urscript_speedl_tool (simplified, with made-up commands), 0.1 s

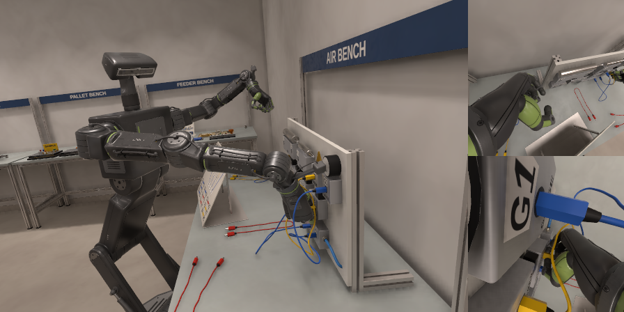R 198 390 774, 50 43 75, 1 87 -50, 0, tips 13 37 104, 18 58 109, 6 45 63, -10 43 56, -22 42 51. L 115 144 1350, -30 71 -63, -93 -36 4, 14, tips 17 -26 106, 17 -67 107, 6 -44 75, -9 -40 66, -21 -39 60. Base. Camera 554, -3 25 97, 99 11 0

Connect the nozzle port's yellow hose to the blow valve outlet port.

right: speedl(in_tool([0.007, -0.003, -0.014, 0.00, 0.00, 0.00]), a=5)
right: rq_move(255)
right: set_thumb([0.000, -0.013, 0.022])
right: set_index([0.001, 0.014, 0.009])
right: set_middle([0.000, 0.000, 0.011])
right: set_ring([0.001, -0.001, 0.011])
right: set_little([-0.004, -0.011, 0.011])
left: speedl(in_tool([-0.004, 0.002, -0.002, 0.00, 0.00, 0.00]), a=5)
left: rq_move(216)
left: set_thumb([0.000, 0.000, 0.000])
left: set_index([0.000, 0.000, 0.000])
left: set_middle([0.000, 0.000, 0.000])
left: set_ring([0.000, 0.000, 0.000])
left: set_little([0.000, 0.000, 0.000])
set_base([0.000, 0.000, 0.00])
